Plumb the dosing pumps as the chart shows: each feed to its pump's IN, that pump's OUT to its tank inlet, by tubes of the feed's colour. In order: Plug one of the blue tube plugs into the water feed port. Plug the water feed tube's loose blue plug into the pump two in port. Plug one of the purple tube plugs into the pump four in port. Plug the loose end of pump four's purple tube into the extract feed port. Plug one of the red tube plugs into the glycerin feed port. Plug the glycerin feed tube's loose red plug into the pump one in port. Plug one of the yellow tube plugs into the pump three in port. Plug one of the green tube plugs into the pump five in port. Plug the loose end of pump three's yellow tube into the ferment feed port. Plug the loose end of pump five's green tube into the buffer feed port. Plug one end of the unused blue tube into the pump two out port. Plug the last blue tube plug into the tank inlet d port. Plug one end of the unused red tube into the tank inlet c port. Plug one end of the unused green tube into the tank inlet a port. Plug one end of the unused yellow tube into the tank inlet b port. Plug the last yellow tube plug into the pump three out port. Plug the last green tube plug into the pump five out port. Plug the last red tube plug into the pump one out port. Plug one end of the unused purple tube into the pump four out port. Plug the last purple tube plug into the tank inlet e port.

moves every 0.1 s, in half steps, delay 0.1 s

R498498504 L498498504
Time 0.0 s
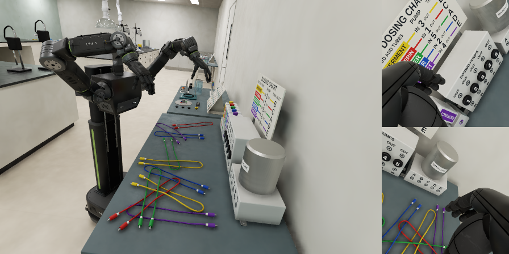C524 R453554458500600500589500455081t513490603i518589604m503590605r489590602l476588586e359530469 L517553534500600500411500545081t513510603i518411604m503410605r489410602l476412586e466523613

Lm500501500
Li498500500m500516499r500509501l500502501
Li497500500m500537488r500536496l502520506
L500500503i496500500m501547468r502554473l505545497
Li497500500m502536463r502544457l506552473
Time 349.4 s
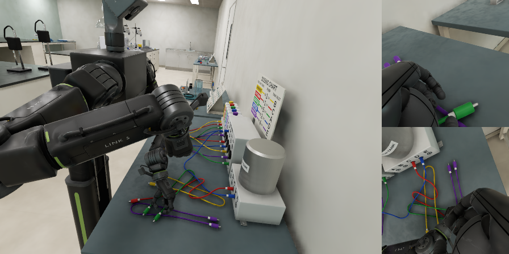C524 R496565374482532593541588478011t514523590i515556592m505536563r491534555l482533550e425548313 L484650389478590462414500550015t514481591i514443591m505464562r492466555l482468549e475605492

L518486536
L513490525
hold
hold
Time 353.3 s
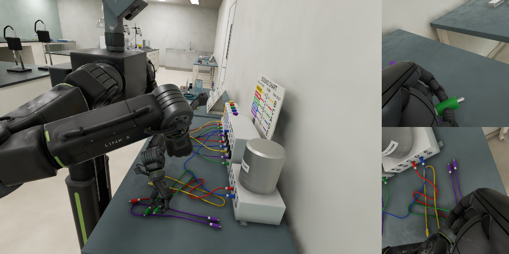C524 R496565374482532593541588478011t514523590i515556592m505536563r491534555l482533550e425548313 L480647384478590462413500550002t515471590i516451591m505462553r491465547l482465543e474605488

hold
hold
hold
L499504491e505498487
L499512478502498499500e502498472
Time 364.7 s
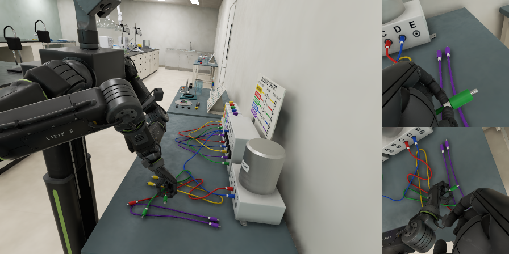C524 R472565376482532593541588478011t514523590i515556592m505536563r491534555l482533550e401548315 L489638392494590456401489491000t515469590i516455592m506462553r491464547l482465543e464596485

L558498537499456508500e570434495
L558498540499454508500e589408493
L558498547500454510500t501493497e580408495
L555500549500454510500t501492496i502508495e559422497
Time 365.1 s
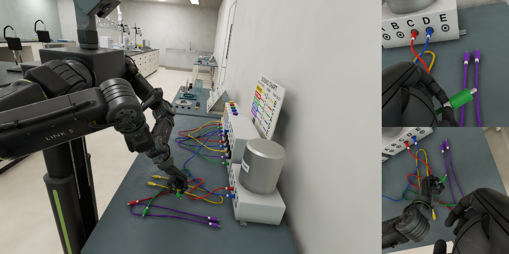C524 R472565376482532593541588478011t514523590i515556592m505536563r491534555l482533550e401549315 L499638398501589455408483465000t515469590i516455592m506462553r491464547l482465543e473588485

L550498553497456510500t501491495i502509494e546436502
L546498554497456510500t501490495i502510494e535448504
L544498555497456510500t501489494i502511493e527456507
L542500556496456508500t501491496i502509495e521464509
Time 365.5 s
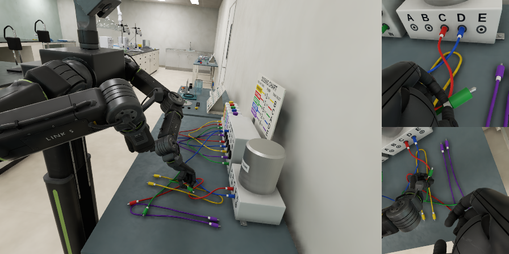C524 R472565376482532593541588478011t514523590i515556592m505536563r491534555l482533550e401549315 L508638406508589454421477443000t515469590i516455592m506462553r491464547l482465543e482576486

L541502557496456508500t500494498i501506497e518470514
L537502559494456509500e514476517
L537504562493456507500e512480523
L536504565493456507500e509486526
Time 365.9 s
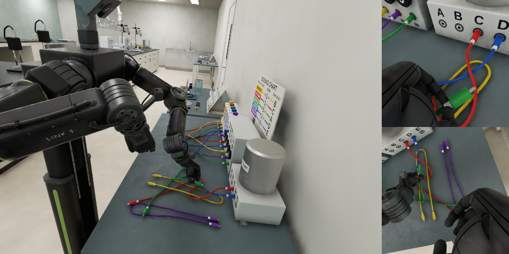C524 R472565376482532593541588478011t514523590i515556592m505536563r491534555l482533550e401549315 L516638416515588455440472425000t515469591i516455592m506462553r491464547l482465543e485571488

L538506567495456506500e505492528
L539506568492456506500e504496529
L542508569492456506500
L544510569491456504500
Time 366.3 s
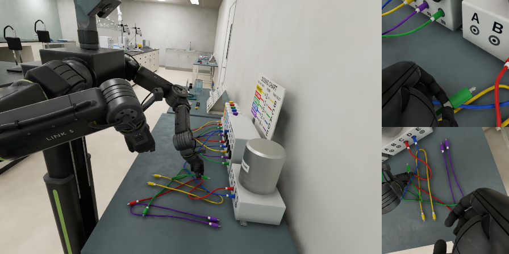C524 R472565376482532593541588478011t514523590i515556592m505536563r491534555l482533550e401549315 L523640427524587456463466414000t515469591i516455592m506462553r491464547l482465543e486569493

L553516571492456503500t501493496i502508495
L562522569492456503500t501491496i502509495
L567526560494466502500t501490495i502510494
L567528543496480501500t501489494i501511493
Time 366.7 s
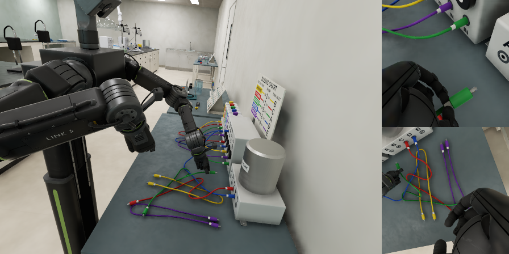C524 R472565376482532593541588478011t514523590i515556592m505536563r491534555l482533550e401549315 L533643439533585459487461409000t515469590i516455592m506462553r491464547l482465543e486570498

L557524525497490500500t502488493i503512492
L544518513
L526510506
hold
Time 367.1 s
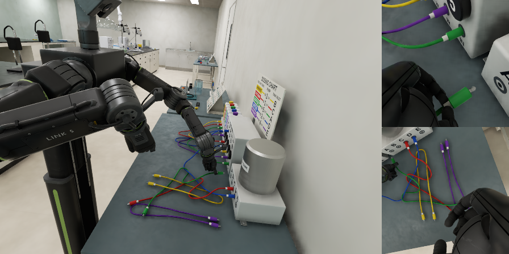C524 R472565376482532593541588478011t514523590i515556592m505536563r491534555l482533550e401549315 L542647443535585460494460409000t515469590i516456592m506462553r491464547l482465543e485572495

Lt501488494
Lt501492496i502508495
L498498501t500494498i501506497
hold
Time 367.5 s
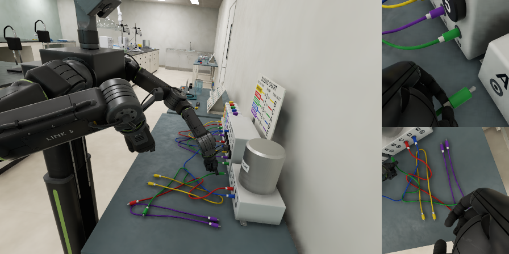C524 R472565376482532593541588478011t514523590i515556592m505536563r491534555l482533550e401549315 L543647443535585460494460409000t515469590i516455592m506462553r491464547l482465543e485572494

hold
hold
L508500494
L516502488500502500500
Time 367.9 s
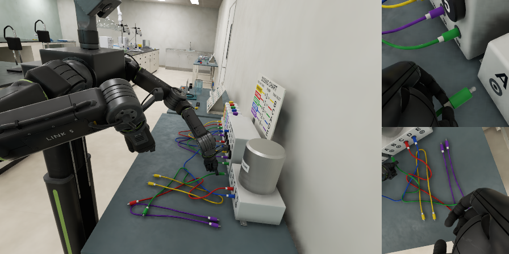C524 R472565376482532593541588478011t514523590i515556592m505536563r491534555l482533550e401549315 L544647443535585460493460409000t515469591i516455592m506462553r491464547l482465543e485572494

L518502484
L516500488t501493496i502507495
Lt501491496i502509495
L503498498t501494497i501506496
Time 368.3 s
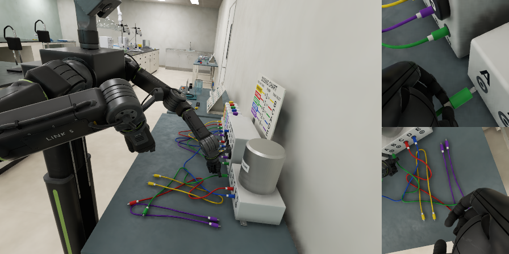C524 R472565376482532593541588478011t514523590i515556592m505536563r491534555l482533550e401549315 L547648440535585460493460409000t515469591i517455592m506462553r491464547l482465543e484572489

Lt500494497
hold
hold
L498498504
L500498507
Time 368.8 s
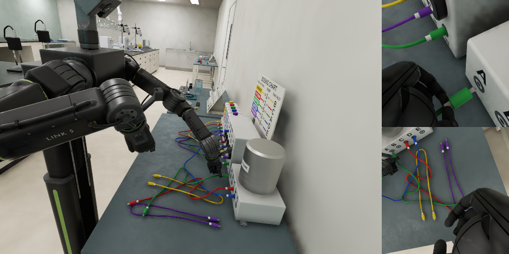C524 R472565376482532593541588478011t514523590i515556592m505536563r491534555l482533550e401549315 L547648440535585460493460409000t515469590i516455592m506462553r491464547l482465543e484572488

L502496506
L503496505
L508498504499500498500
L511498505
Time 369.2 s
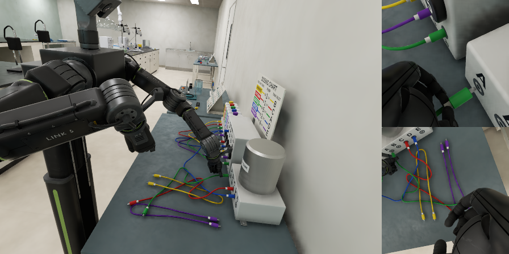C524 R472565376482532593541588478011t514523590i515556592m505536563r491534555l482533550e401549315 L548648441535585460493460409000t515469590i516455592m506462553r491464547l482465543e484572488

L515498507498498497500
L514496510
L511496509i501507496
Lt501492496i502508495
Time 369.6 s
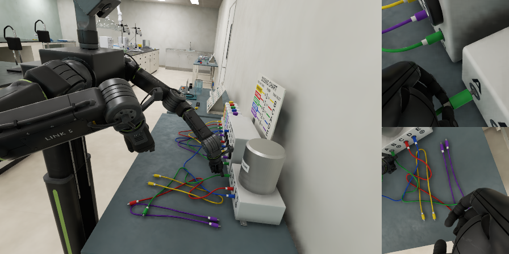C524 R472565376482532593541588478011t514523590i515556592m505536563r491534555l482533550e401549315 L550648441536584459493459409000t515469590i516455592m506462553r491464547l482465543e484572487

Lt501491496i502509495
Lt501490495i501510494
L510496500t500489495i498511494
Lt502488494i503512493
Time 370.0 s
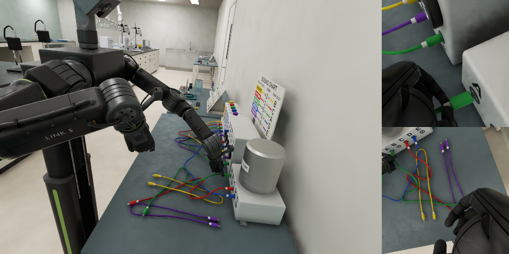C524 R472565376482532593541588478011t514523590i515556592m505536563r491534555l482533550e401548315 L550648442536584459493459409000t514469590i516455592m506462553r491464547l482465543e484572487

hold
hold
L510498503
L514498502
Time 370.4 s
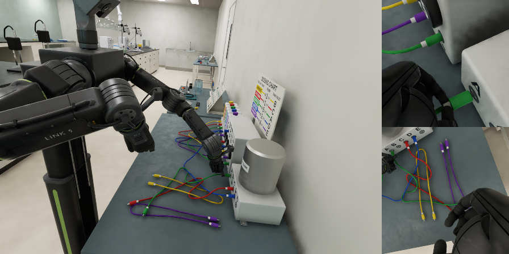C524 R472565376482532593541588478011t514523590i515556592m505536563r491534555l482533550e401548315 L550647442536584459493459409000t514468590i516455592m506462553r491464547l482465543e484572487

L518498502
L523498501
L524500503
L521500505
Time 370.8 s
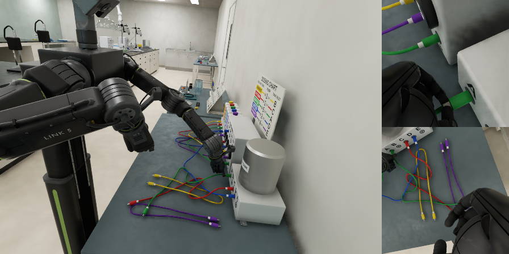C524 R471565376482532593541588478011t514523590i515556592m505536563r491534555l482533550e401548315 L552648441536584459493459409000t514468590i516455592m506462553r491464547l482465543e484572484

L521498505
hold
hold
hold
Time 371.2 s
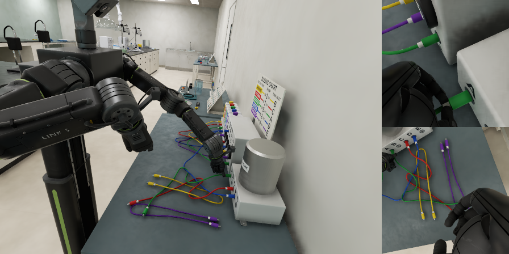C524 R471564376482532593541588478011t514523590i515556592m505536563r491534555l482533550e401548315 L552648441536584459493459409000t514468590i516455592m506462553r491464547l482465543e484573483

hold
hold
L508498504
L502498503
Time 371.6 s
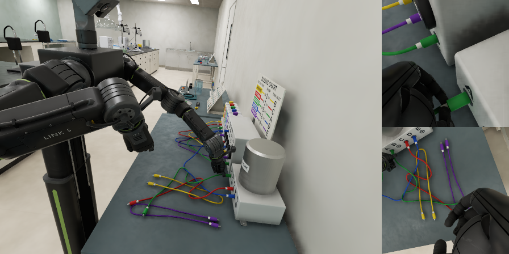C524 R471565376482532593541588478011t514523590i515556592m505536563r491534555l482533550e401548315 L552648441536584459493459409000t512467589i516455592m506462553r491464547l482465543e484572483

L498498501
L497498502t504490495
L497498502t503494497i501507495m500500502r500500501l500500501
Lt503503500i500497498m500501506r500501503l501502504
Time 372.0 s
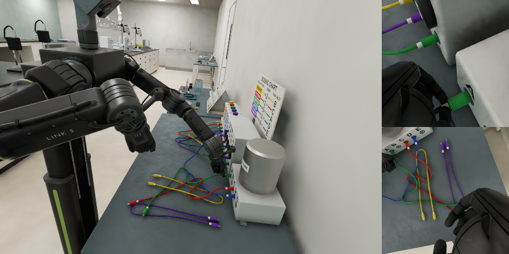C524 R472565376482532593541588478011t514523590i515556592m505536563r491534555l482533550e401548315 L552648441537584459493459409000t512467589i516456592m506462553r491464547l482465543e484572485

Lt502509501i499490499m500500506r501503506
Lt502510502i499488500m500501507r500502507l500501503
Lt502509502i499490501
Lt500503501i499496501m500500503l500500501
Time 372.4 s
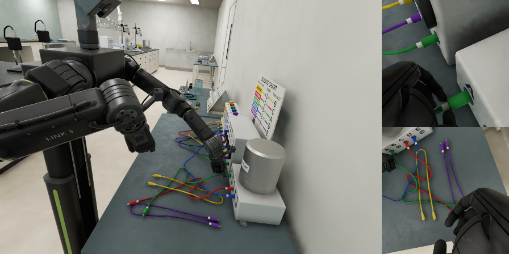C524 R472565376482532593541588478011t514523590i515556592m505536563r491534555l482533550e401549315 L552648441536584459493459409009t514476590i515446591m506463560r492467554l482466547e484572485

Lr500500501l500500501
Li500501500l500500501
Ll500500501
L492496503
L475484506l501500501
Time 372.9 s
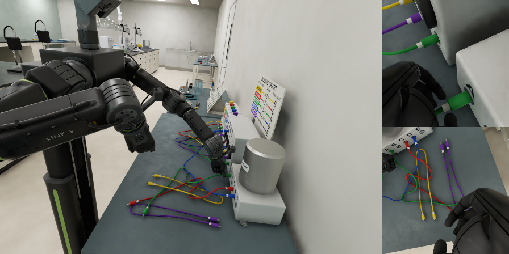C524 R472565376482532593541588478011t514523590i515556592m505536563r491534555l482533550e401549315 L552648441536584459493459409011t514477591i514444592m506463562r491466555l481466548e484572485

L454470511e511488561
L429448524496506498500e514478606
L412430538492514496500e508470635
L404418551484522494500l500501501e496466653
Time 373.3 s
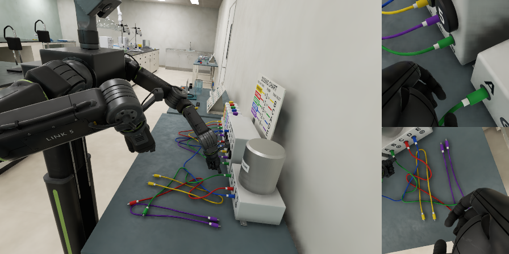C524 R472565376482532593541588478011t514523590i515556592m505536563r491534555l482533550e401549315 L544642443537583458491458410011t514477591i514444592m506463562r491466555l482466549e486571495

L405410560479528495500e482458658
L412408565475532496500
L417406569473534497500
L421406571472536498500
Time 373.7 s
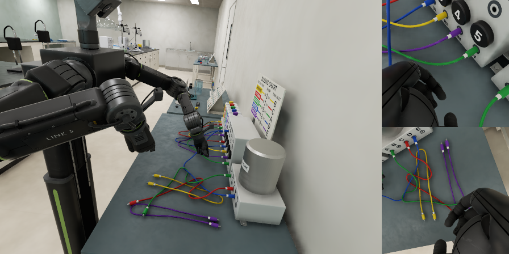C524 R472565376482532593541588478011t514523590i515556592m505536563r491534555l482533550e401549315 L529627453532576443475449418011t514477591i514444592m506463562r491467555l482467550e483564522

L423406575470536499500
L426404575470536502500
L427404577468538503500e398432622
L430404577469538505500
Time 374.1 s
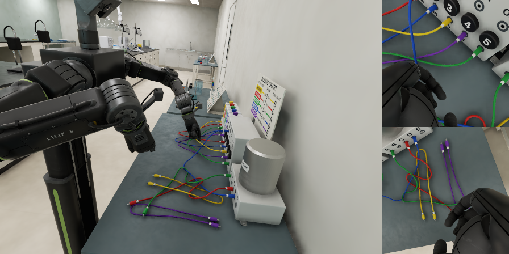C524 R472565376482532593541588478011t514523590i515556592m505536563r491534555l482533550e401549315 L515611465518565426460436434011t514477591i514444592m506463562r491467555l482467550e471556546

L431406576469536508500
L431406576471536511500
L433404575472534513500
L433404575475534513500
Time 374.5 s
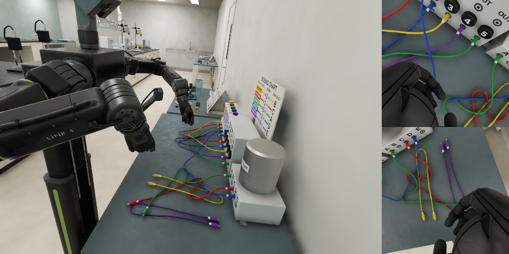C524 R472565377482532593541588478011t514523590i515556592m505536563r491534555l482533550e401549315 L503595477499552414452425455011t514477591i514444592m506463562r491467555l482467550e451545564

L433402575476532515500
L432402573477532516500
L432404570480530517500
L439414563483524514500
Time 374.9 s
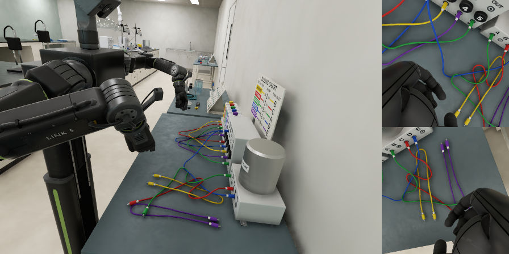C524 R472565377482532593541588478011t514523590i515556592m505536563r491534555l482533550e401549315 L491578490479539411453416474011t514477591i514444592m506463562r491467555l482467550e432538571

L449430553488518511500
L462448539492512506500
L474462529
L484478516
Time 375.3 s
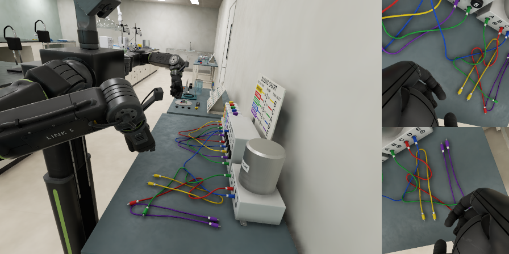C524 R472565377482532593541588478011t514523590i515556592m505536563r491534555l482533550e401549315 L483567498469532411456412484011t514477591i514444592m506463562r491467555l482467550e420535572

hold
hold
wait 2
R497500500
R500504500502498496500
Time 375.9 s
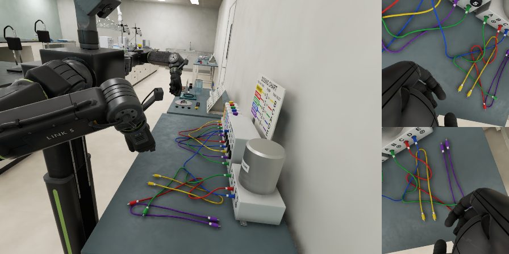C524 R472565377482532593541588478011t514523590i515556592m505536563r491534555l482533550e401549315 L482565500468532411456412485011t514477591i514444592m506463562r491467555l482467550e418535572

R503508500505494494500
R506516501507492490500e501520504
R508522504511490487500e502528506
R512528506512486482500e503540508
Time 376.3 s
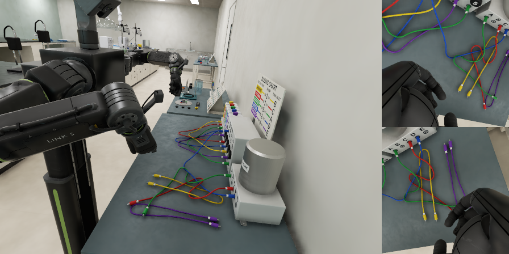C524 R473566377480530593544588481011t514523590i515556592m505536563r491534555l482533550e401550315 L481565500468532411456412485011t514477591i514444592m506463562r491467555l482467550e418534572

R514536510515482477500e504544509
R519542516517478473500e510548510
R522550524518476470500e516552513
R524556534517474466500e524558517
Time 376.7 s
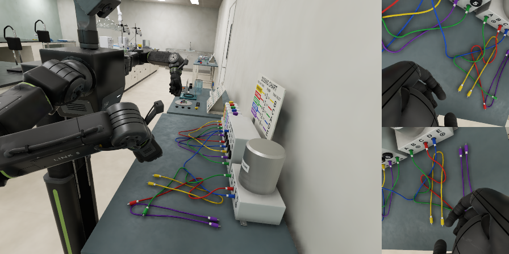C524 R475572378474525593556583494011t514523590i515556592m505536563r491534555l482533550e402557316 L481565500468532411456412485011t514477591i514444592m506463562r491467555l482467550e418534572

R525562546518470460500
R527566562519466457500e541562523
R525568576516462454500e553560526
R524572589514460451500e561556528
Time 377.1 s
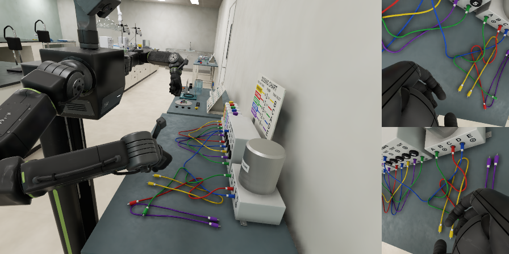C524 R479582385462521590572568514011t514523590i515556592m505536563r491534555l482533550e407567320 L481565500468532411456412485011t514477591i514444592m506463562r491467555l482467550e418534572

R520572601512456447500e571550531
R515574610508452445500e579542532
R507574613504450443500e586532535
R500574613500448441500e590522534
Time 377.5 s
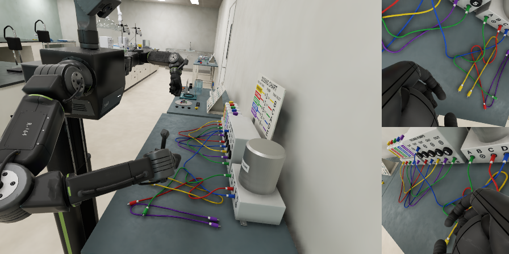C524 R483595401447528580581543539011t514523590i515556592m505536563r491534555l482533550e419576325 L482565500468532411456412485011t514477591i514444592m506463562r491467555l482467550e418534572

R493576608497446441500e593510534
R488576597494444440500e593500534
R483576583491444443500e590490534
R482576567488446442500e586482532
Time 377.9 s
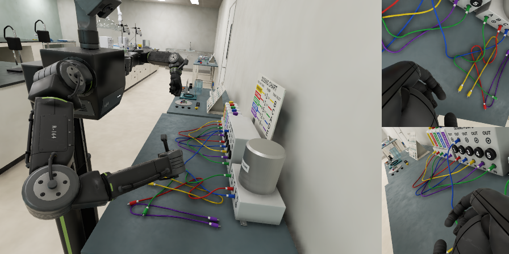C524 R482609420437548561574516565011t514523590i515556592m505536563r491534555l482533550e435579331 L482565500468532411456412485011t514477591i514444592m506463562r491467555l482467550e418534572

R482576550486448446500e581474531
R483572532486450449500e574470528
R486568515485452454500e565468525
R491560501484458460500e557466521
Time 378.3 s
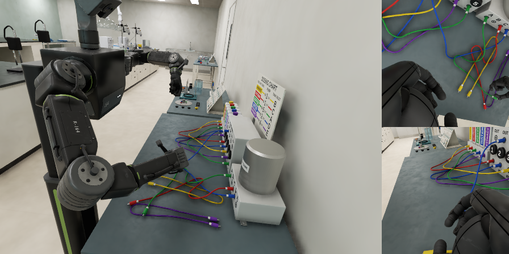C524 R480623429440572537553501585011t514523590i515556592m505536563r491534555l482533550e449575337 L482565500468532411456412485011t514477591i514444592m506463562r491467555l482467550e418534572

R495550493486464466500e548468520
R497542490487470472500e539472517
R499532488489476478500e529478514
R499522488492482486500e520486510
